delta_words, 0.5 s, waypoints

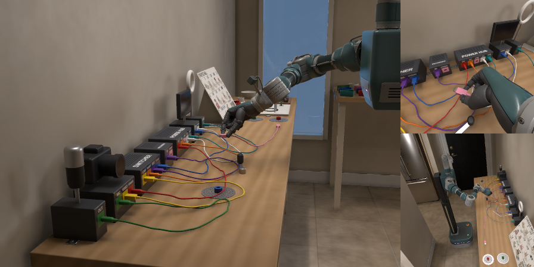R 84 337 1448, -48 79 -38, -62 0 78, 5, tips 17 33 125, 15 60 126, 7 45 62, -10 43 56, -22 42 51. Base. Camera 454, 0 23 97, 100 2 0

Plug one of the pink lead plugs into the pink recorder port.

R right 2 up 1 near 1 close 5t500515495i502485495m500500500r500500500l501499500 B547502532
